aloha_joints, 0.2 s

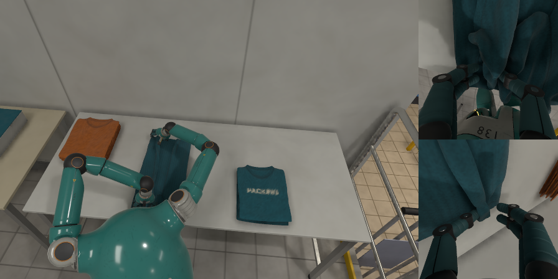R joints 94 75 -72 81 87 -43 -23, 711 -314 38, 57 22 -79, 43 74 52, 30, tips 0 -24 145, 12 23 146, -12 23 147. L joints 147 15 -97 113 -72 68 7, 266 -91 43, 9 14 -99, -40 -90 -16, 32, tips 0 26 146, 12 -24 147, -12 -24 146. Torso joints 377. Base. Camera -461 -50 1332, 59 -32 -74, -44 -90 4
[2.561, 0.257, -1.685, 1.979, -1.257, 1.185, 0.127, 0.26, 0.000, 0.026, 0.146, 0.012, -0.024, 0.147, -0.012, -0.024, 0.146, 1.644, 1.314, -1.250, 1.417, 1.515, -0.753, -0.399, 0.24, 0.000, -0.024, 0.145, 0.012, 0.023, 0.146, -0.012, 0.023, 0.147, 0.377, 0.000, 0.000, 0.000]

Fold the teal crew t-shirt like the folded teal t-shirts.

[2.561, 0.257, -1.685, 1.979, -1.257, 1.185, 0.127, 0.26, 0.000, 0.025, 0.145, 0.012, -0.025, 0.147, -0.012, -0.025, 0.146, 1.648, 1.315, -1.247, 1.417, 1.518, -0.759, -0.402, 0.24, 0.000, -0.024, 0.145, 0.012, 0.023, 0.146, -0.012, 0.023, 0.147, 0.377, 0.000, 0.000, 0.000]
